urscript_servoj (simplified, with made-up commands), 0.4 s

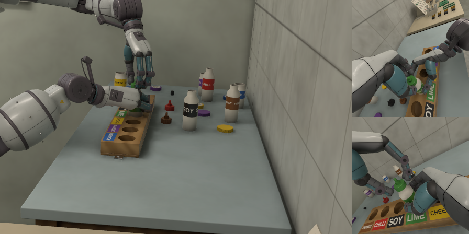R joints 38 12 -39 118 15 -51 77, 612 191 81, 9 88 -47, 100 -10 0, 40, tips 22 27 153, 34 87 155, 9 88 154. L joints 93 68 -72 125 74 -55 15, 611 194 156, 0 -3 -100, -72 69 -2, 42, tips 21 -26 153, 34 -89 155, 9 -89 154. Torso joints 454. Base. Camera 1040 -1432 554, -17 94 -29, 98 20 7
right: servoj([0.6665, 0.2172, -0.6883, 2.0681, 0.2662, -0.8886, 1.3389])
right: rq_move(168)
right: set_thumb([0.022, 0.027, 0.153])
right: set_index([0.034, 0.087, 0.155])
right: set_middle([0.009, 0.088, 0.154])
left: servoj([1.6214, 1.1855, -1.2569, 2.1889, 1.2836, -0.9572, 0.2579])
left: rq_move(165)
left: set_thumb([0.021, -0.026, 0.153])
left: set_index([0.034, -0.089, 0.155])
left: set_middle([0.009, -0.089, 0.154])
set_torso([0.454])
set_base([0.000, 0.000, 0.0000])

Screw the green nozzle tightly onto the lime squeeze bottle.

right: servoj([0.6666, 0.2171, -0.6880, 2.0685, 0.2666, -0.8903, 1.3396])
right: rq_move(201)
right: set_thumb([0.024, 0.047, 0.149])
right: set_index([0.033, 0.077, 0.153])
right: set_middle([0.008, 0.076, 0.151])
left: servoj([1.5829, 1.1077, -1.2291, 2.3203, 0.8258, -1.3261, 1.0955])
left: set_thumb([0.022, -0.026, 0.153])
left: set_index([0.034, -0.089, 0.154])
